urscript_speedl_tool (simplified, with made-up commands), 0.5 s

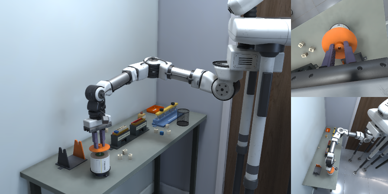R -190 565 1158, 4 100 -5, -71 -1 -70, 23. Base. Camera 704, 0 29 96, 100 -1 0

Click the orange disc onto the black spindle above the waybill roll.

speedl(in_tool([-0.003, -0.001, 0.043, 0.00, -0.14, 0.00]), a=5)
rq_move(211)
set_base([0.000, 0.000, 0.000])
